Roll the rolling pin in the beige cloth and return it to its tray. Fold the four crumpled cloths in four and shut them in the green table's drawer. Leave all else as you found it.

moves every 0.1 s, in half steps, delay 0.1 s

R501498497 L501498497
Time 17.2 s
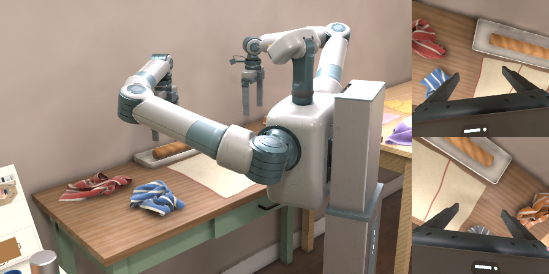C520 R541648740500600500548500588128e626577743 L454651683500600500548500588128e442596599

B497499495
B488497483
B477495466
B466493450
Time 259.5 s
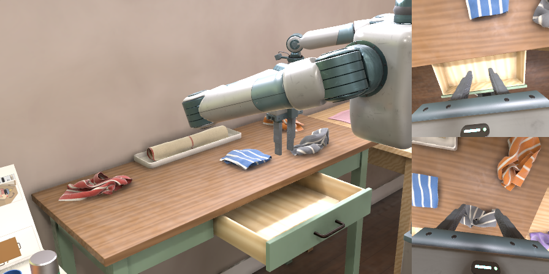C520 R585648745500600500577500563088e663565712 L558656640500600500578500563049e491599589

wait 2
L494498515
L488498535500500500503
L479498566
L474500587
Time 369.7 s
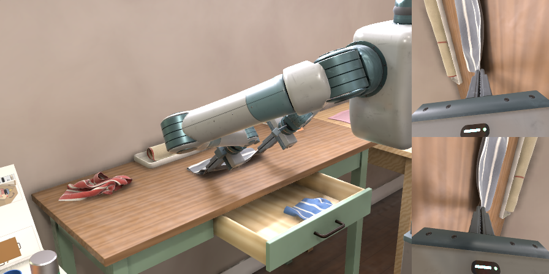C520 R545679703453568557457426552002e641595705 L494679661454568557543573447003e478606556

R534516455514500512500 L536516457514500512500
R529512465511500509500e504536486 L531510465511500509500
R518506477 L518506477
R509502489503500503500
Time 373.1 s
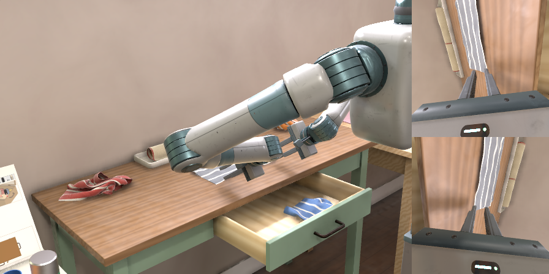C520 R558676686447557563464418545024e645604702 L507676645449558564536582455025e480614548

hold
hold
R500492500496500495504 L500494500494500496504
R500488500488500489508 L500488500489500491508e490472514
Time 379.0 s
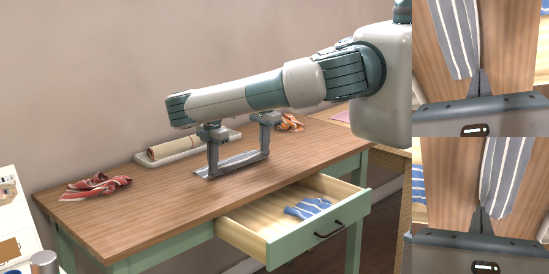C520 R548678699499600502437498577003e630584704 L496678658498600502563503423003e480594574

R480414528 L481414525497500497500
R476418529497500499500e476456497 L478418528
R471418535 L473418534
R469418540 L469418540
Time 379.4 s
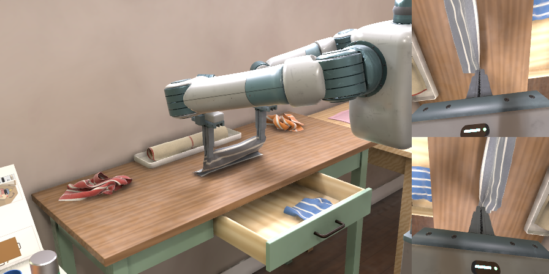C520 R544665703500600500437500577003e628577705 L493665662500600501563500422003e480587577

R463420548 L462420546e517452547
R460428551 L458426552
R455444555 L455442557
R454462559 L452460560
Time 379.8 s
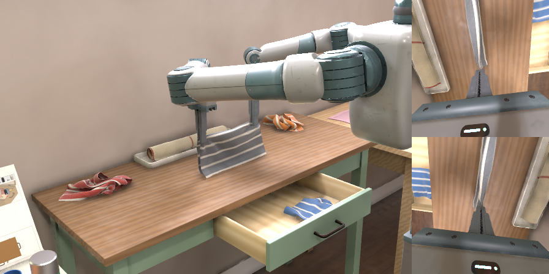C520 R538653711500600500437500577003e623570703 L487653669500600500563500422003e482580583

R451478562 L451478562
R450490565 L449490563
R455498557 L455498557
R463502548 L462502546
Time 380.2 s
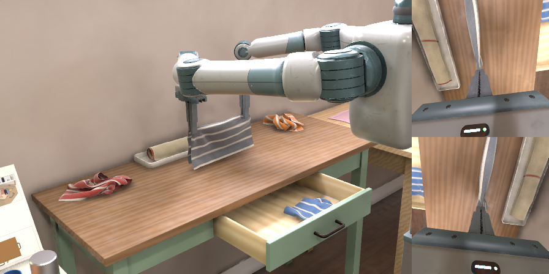C520 R530649721500600499437501578003e613570698 L478649680501600500563499422003e488576593

R478502528 L478502528
hold
hold
hold
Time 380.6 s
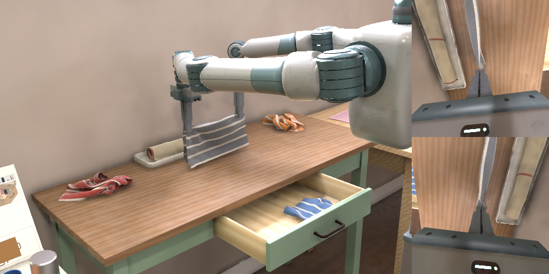C520 R525650726500600500437500578003e604571693 L474650685500600500563500422003e495576601

hold
hold
hold
hold
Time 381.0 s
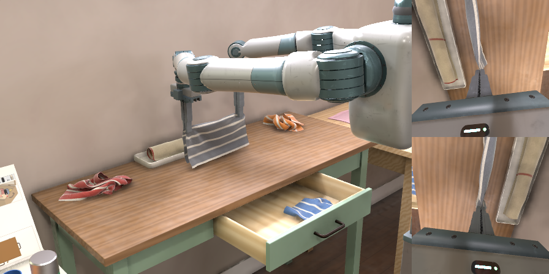C520 R525650726500600500437500578003e604571693 L474650685500600500563500422003e495576601

R505498496 L504498494
hold
hold
hold
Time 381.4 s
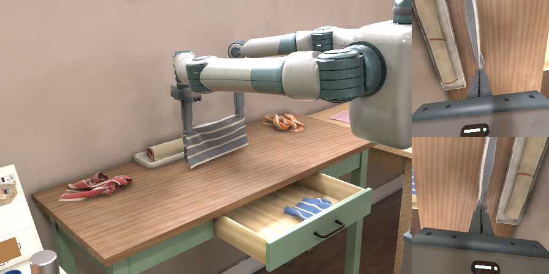C520 R526650726500600500437500578003e605571693 L474650685500600500563500422003e495576601

hold
hold
hold
hold
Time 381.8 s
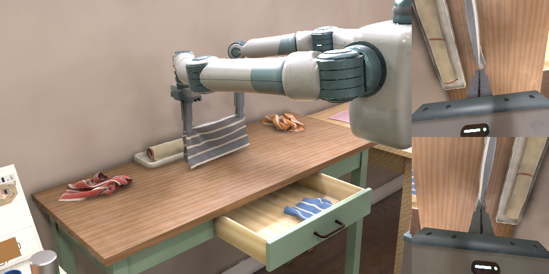C520 R526650726500600500437500578003e605571693 L474650685500600500563500422003e495576601

hold
hold
hold
hold
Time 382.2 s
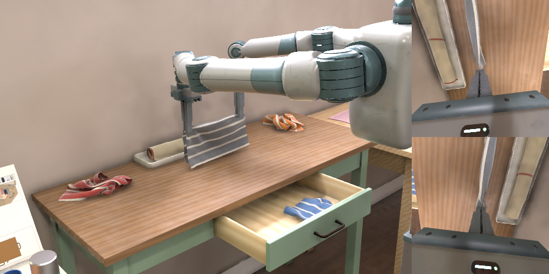C520 R526650726500600500437500578003e605571693 L474650685500600500563500422003e495576601

hold
hold
hold
hold
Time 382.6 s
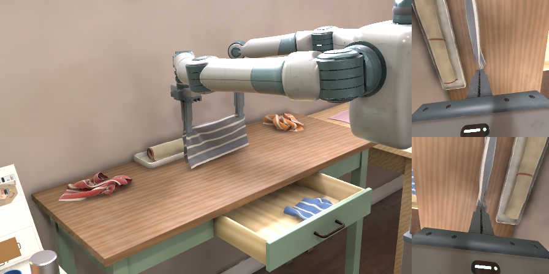C520 R526650726500600500437500578003e605571693 L474650685500600500563500422003e495576601

R515496480 L515496482
R530494463e533490525 L529496465
R550492440e564484542 L549494438e447504435
R566490419e580482545 L564492418e439504423
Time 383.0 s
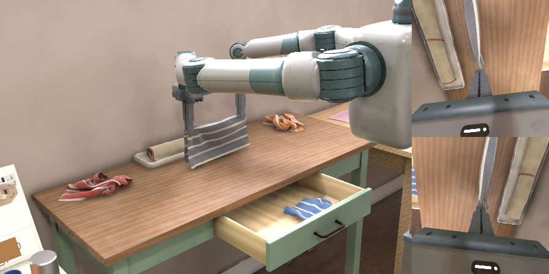C520 R528650724500600501437499578003e608571695 L477650682499600501563501422003e492576598

R575490408497500499500e584486544 L574490406e442502418
R578492403e580490537 L578492403e450504424
R578494403e571492529 L578494403
R576496406e565492525 L574498406
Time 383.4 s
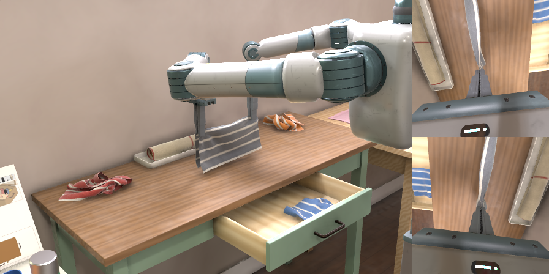C520 R539649710500600501437499578003e622567703 L488649668499600501563502422003e482576584

R575496408 L574498406
R575496408 L574498406
R578498403 L576496404497500499500
R581498400 L579498400e482506451
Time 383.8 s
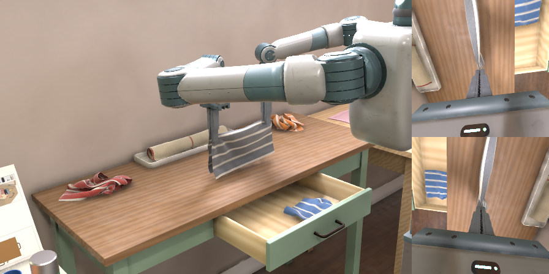C520 R551648695500600501437499578003e633565707 L500649654499600501563501422003e476578572

R583502395 L584500397e481504449
R584502397 L585504394
R581506400 L580506398
R573506409 L573508409
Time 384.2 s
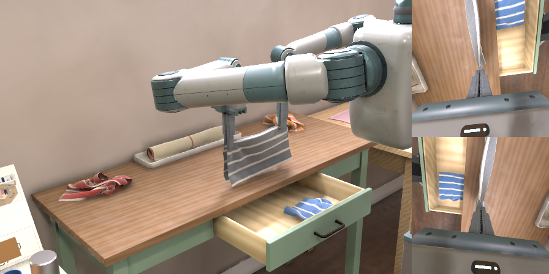C520 R564649679500600501437499578003e641565709 L513649638499600501563501422003e473578564

R558508426 L558508426
R541512446 L543512446
R521522474 L521522474
R502530499e497518499 L503530497
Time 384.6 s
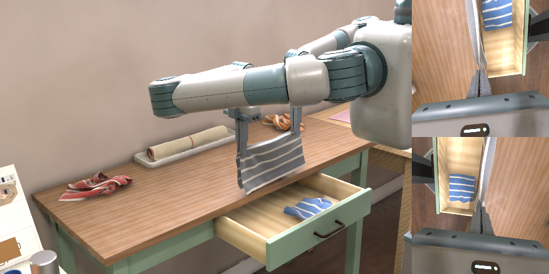C520 R573651668500600500437500578003e645566710 L522651626499600500563501422003e471581558

R485538520497500499500e491520497 L485536520497500499500
R475538531497500497500e484516497 L475538531497500497500
R469538540495500497500 L468538542494500496500
R462532546494500496500 L462534546494500496500
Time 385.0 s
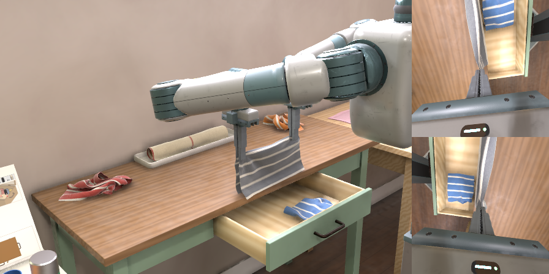C520 R571657671502600498437502578003e644569710 L520657629501600498563498422003e472583559

R461530549492500494500 L461530549494500494500
R463532548489500493500 L465532547491500492500
R466536545489500491500 L466536545489500491500
R468540542486500490500 L468538542486500490500
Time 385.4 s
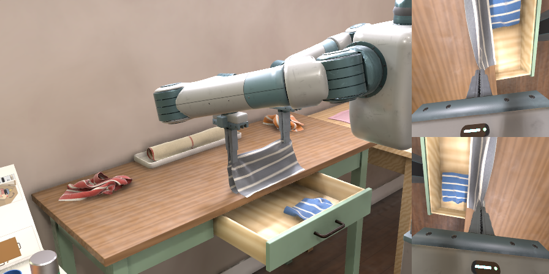C520 R565662678506600493437509577003e640573709 L513662637505600494563492423003e474586563

R469540540486500490500 L469540540486500490500
R469542540486500488500 L469542540486500488500
R469542540486500488500 L467542540486500488500e534518558
R467542540486500488500 L467542540486500488500e539516567
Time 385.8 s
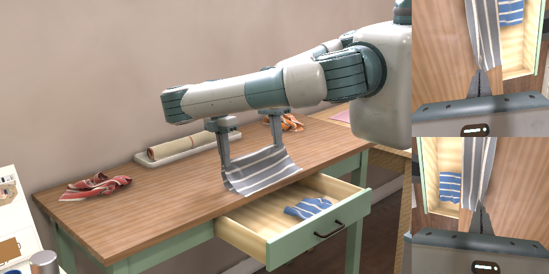C520 R559669685512598485438519576003e633578706 L508669644512598485562481424003e478590571

R467542540485500486500 L467542540484500489500
R468542542483500487500 L467542540484500489500
R469540540483500487500 L469538540483500487500
R471536539483500487500 L471536539483500487500
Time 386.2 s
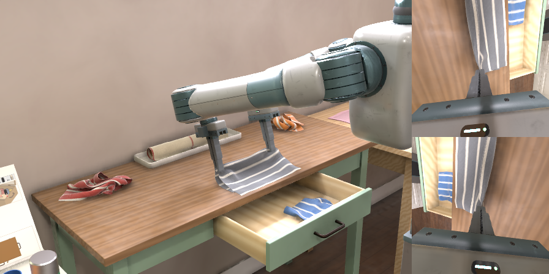C520 R553676692520595476440531574003e623585701 L502676651519595476560469426003e484592582

R471530535486500488500 L471530535484500489500
R475526531488500489500 L475524531486500490500
R478520528491500490500 L477520526489500493500
R484516522494500494500 L483514520492500496500
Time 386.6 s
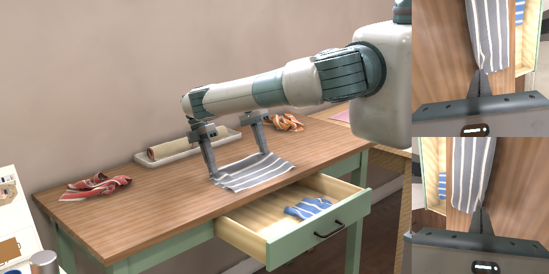C520 R548681698526591467443542570003e608592692 L497682657527591468557458429003e496596596

R491508511496500495500 L491508511495500497500
hold
L501498497498500501500
hold
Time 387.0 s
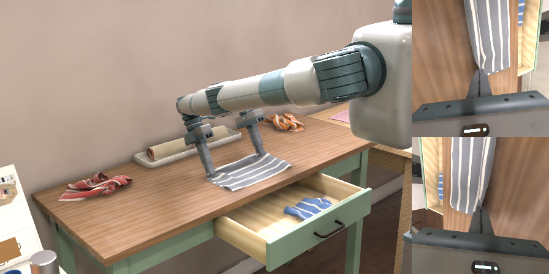C520 R546684701529589464444546569003e593596677 L495683660529589465556455431003e508597608

hold
hold
hold
hold
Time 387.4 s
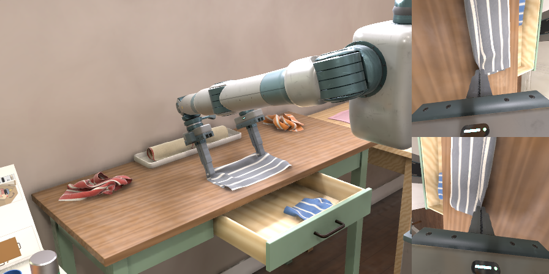C520 R546684701529589465444546569003e591596675 L495683660528589465556455431003e510597609

hold
R507494496503500503510 L503496495503500501510
R506494498506500504521 L503496497506500504521
R506492498508500506500 L501494497508500506500
R506490498509500508503 L501490497511500507503
R503486497509500510500 L499488498513500508500
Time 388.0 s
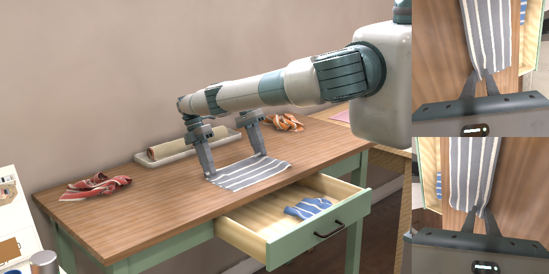C520 R546683702528590467443543570024e597595682 L495683660527590466557457430024e506597606

R502482499513500513500e547474548 L499482498514500510500
R498474501515500514500 L500476500516500511500
R499466503515500514500 L501466502516500511500
R499456503515500514500 L499456503516500511500
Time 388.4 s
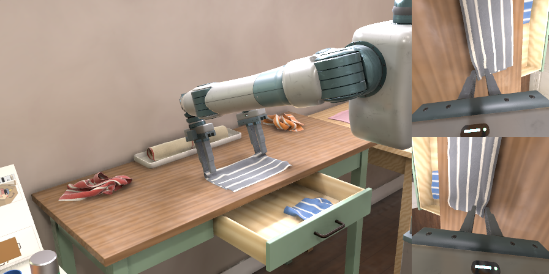C520 R545681702522594473441535573027e607590691 L494681660522594473559465427027e497595597

R498448501515500514503 L499448503516500511503e459466465
R498440501515502514500 L499440503516500511500
R500438500514502512500 L499438503516500511500
R500452500509500510500 L500450500511500509500
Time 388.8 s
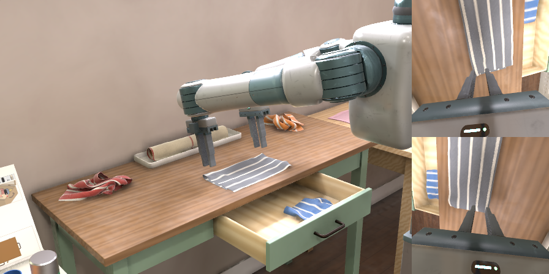C520 R545674703515597482439523575030e615583698 L494674661515597482561477424030e489590590

hold
hold
hold
R502498499
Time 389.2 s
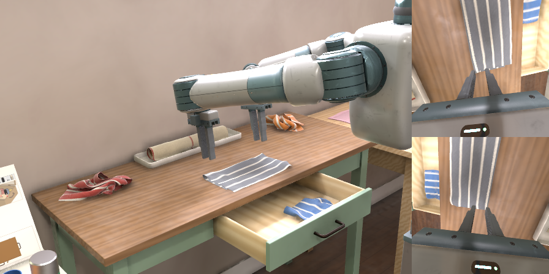C520 R545668703511598486438517576030e619579701 L493668661511599487562483423030e485586586

hold
hold
hold
hold
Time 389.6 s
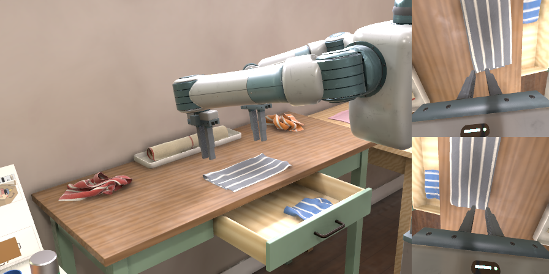C520 R545668703511598486438518576030e619579701 L493668661511598486562483423030e485586586

hold
hold
hold
R500498500 L500498500
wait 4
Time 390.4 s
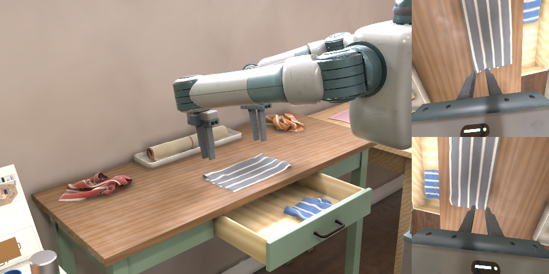C520 R544668703511598486438518576030e619579701 L493668662511598486562483423030e485586586

R505502490505500503497 L506502494503500501497
R507508483508500504491 L513508489506500504500
R512518473511500507500e520498508 L522518484511500507494
R513526468514500510494 L530524482514500510488
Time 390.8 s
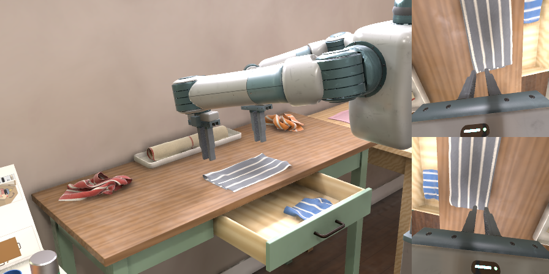C520 R545669702510599488437515577021e620579701 L494669661510599488562484423021e485587585

R512532467514502512500 L532530481516500511500
R510536467515502514497 L530534484516500511500
R508538472513500513500 L527538485514500510500
R507540477511500509500 L522542489511498509500
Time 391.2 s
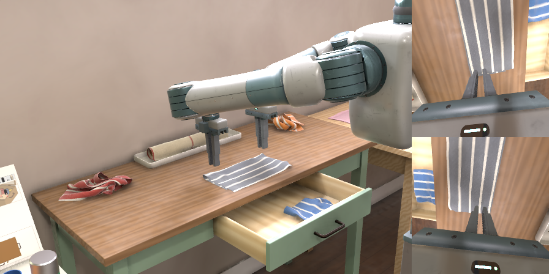C520 R546674697503600497437505578012e625579703 L499674658503600496563495422015e482589579

R504544480 L518544492
R503546482 L515546493503500503497
R501542485501500502500 L513542496
R501534491 L510532497
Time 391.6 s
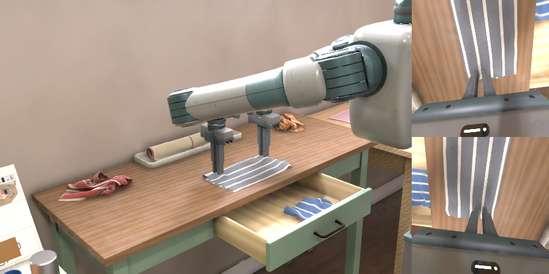C520 R547682694500600500437500578012e626582703 L501682657500600500563500422012e482593576

R503520495 L506520498
hold
hold
hold
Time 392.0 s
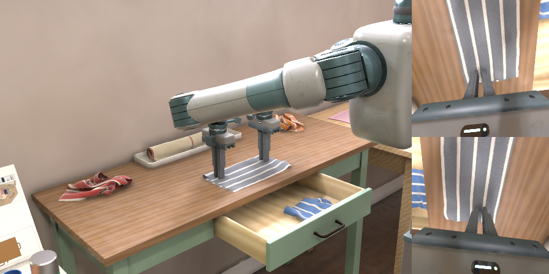C520 R547686693500600500437500578012e626585702 L502685657500600500563500422012e483596577

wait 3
L502498499
L502500499
R501500497
R501502497 L501502497
L501502497
R502502499 L501502497
R499502503 L500502500
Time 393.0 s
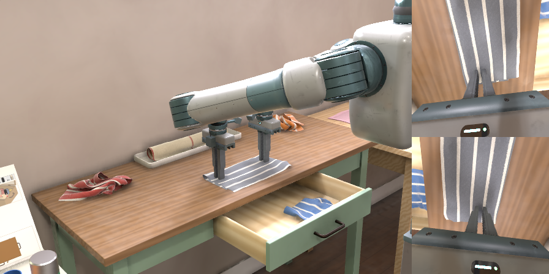C520 R547686693500600500437500578012e626586702 L502686657500600500563500422012e483596577

R496502506 L497502505
R492502509 L494502508
R491500511 L491500511
R491502511 L491500511
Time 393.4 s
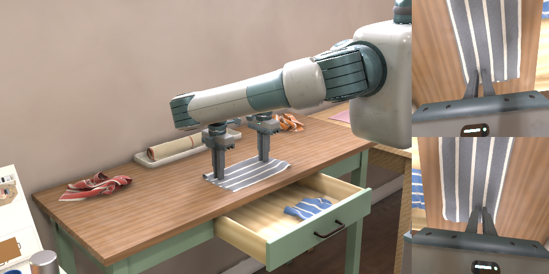C520 R546687694500600500437500578012e625586702 L502687658500600500563500422012e483597577

R492500513 L490500514
R491500511 L490500514
R490500514 L490500514
R489500512 L489500512
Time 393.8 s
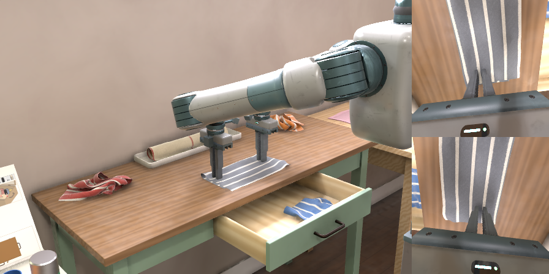C520 R545687696500600500437500578012e624587701 L500687660500600500563500422012e484597579

R489500512 L489500512
R492500509 L493500511
R496500506
L499500503
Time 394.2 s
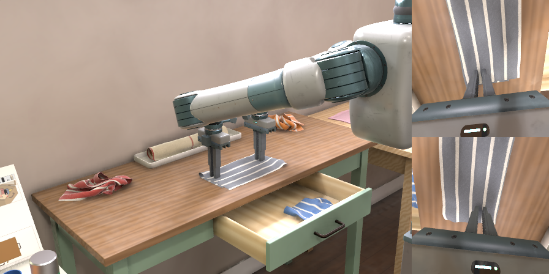C520 R543687698500600500437500578012e622587700 L498687662500600500563500422012e485597581

L500500500
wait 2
R500490500 L500490500
R501480502500500500505 L500480500500498500505
R498468507 L494468502
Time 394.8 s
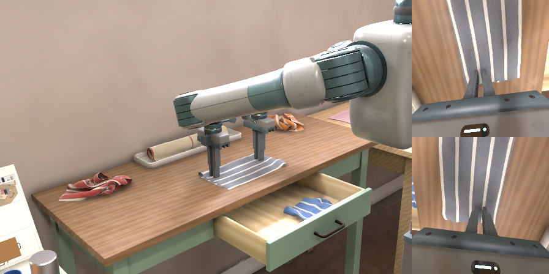C520 R543687699500600500437500578012e622587700 L498687663500600500563500422012e485597581

R496462514500500500517 L490462503500500500514
R494466525497500499500 L480466509499500498500
R488474535497500497514 L469474514497500497513
R484484541495500497500 L459482518
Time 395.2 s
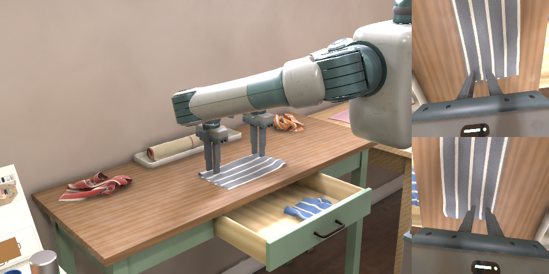C520 R542682701500600500437500578030e622585701 L496682663500600500563500422031e484594581

R484492541497500497500 L459490518497500497500
R489506531 L469506514497500499500
R491520518 L482520510
R496530508 L493530504
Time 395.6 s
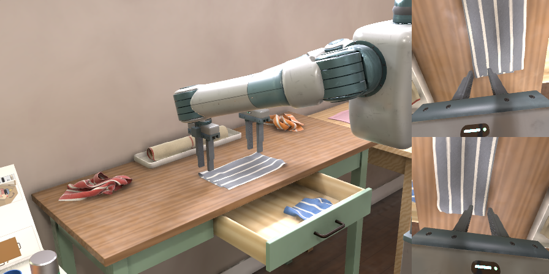C520 R539680708502600498437503578044e619585699 L490680666502600498563497423044e486593584

R499532503 L496532501
R500524500 L500524500
hold
hold
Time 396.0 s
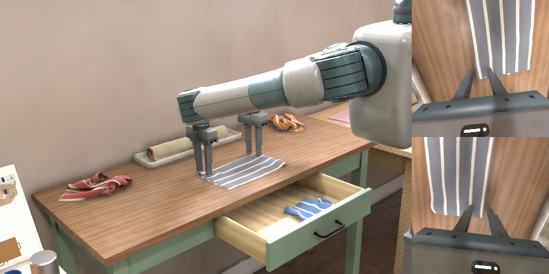C520 R538685709502600498437503578044e617588697 L488685667502600497563497423044e488596586

hold
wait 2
R502500499 L501500497
R501502497 L501502497
R501504497 L501504497
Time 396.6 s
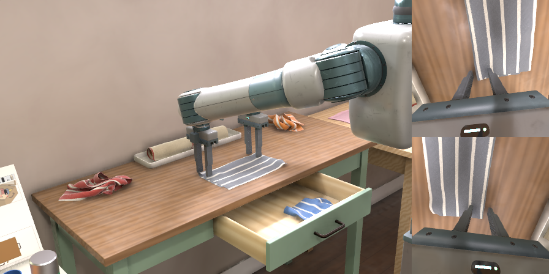C520 R538686709502600498437503578044e617589697 L489686667502600498563497423044e488596586

R501504497 L502504499
R504504499 L502504499
R503502497500500500494 L503504497500500500494
R504502494 L504502494
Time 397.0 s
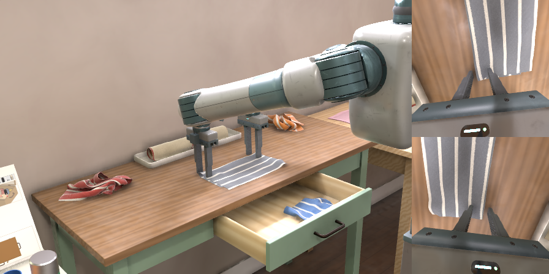C520 R538687709502600498437503578044e616589697 L489687667502600498563497423044e489597586

R506502494500500500493 L506502494500500500494
R508502493 L506502492
R508502493500500500494 L506502492500500500493
R508502491 L507502489
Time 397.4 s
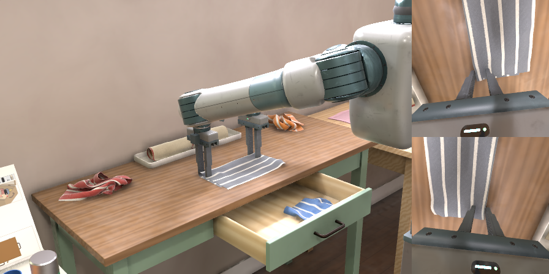C520 R539687708502600498437503578031e617590697 L489687667502600498563497423032e489597586

R508502491500500500493 L508502491500500500494
R508502491 L507502489
R508502491500500500494 L508502491500500500493
R510502491 L507502489
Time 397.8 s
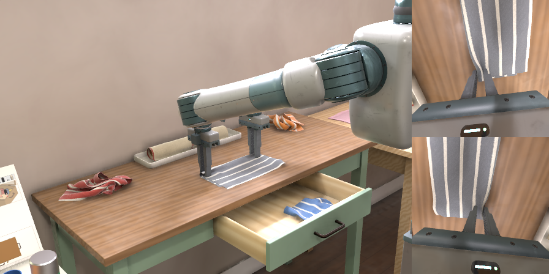C520 R540687707502600498437503578018e618589698 L490687666502600498563497423019e488597585

R510502491498500501496 L509502489500500500494
R510502491 L507504489
R510502491500500500495 L507504489500500500494
R510502491 L507502489500500500494
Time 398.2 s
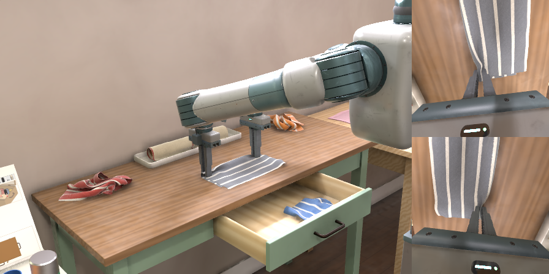C520 R540687706502600498437503578008e619589698 L491687665502600498563497423013e487597584

R508504491 L508502491499500498494
L506504492
R505502496
R503502497 L503502495500500500500
